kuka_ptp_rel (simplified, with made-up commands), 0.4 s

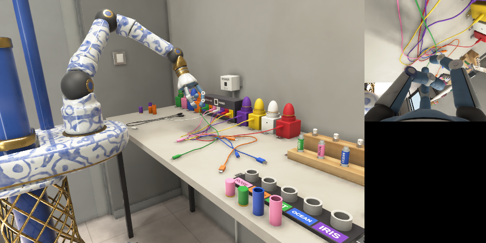R joints -47 41 -54 106 6 43 78, 529 -62 123, 9 -47 -88, 16 -86 48, 29, tips 0 29 103, 17 9 146, -17 10 147. Torso joints 553. Base. Camera -88 -1019 360, 47 84 -26, 86 -51 -7

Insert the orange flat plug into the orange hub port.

PTP_REL {A1 7.94, A2 1.68, A3 -4.47, A4 -0.33, A5 4.87, A6 7.48, A7 7.98}
GRIP(28.6)
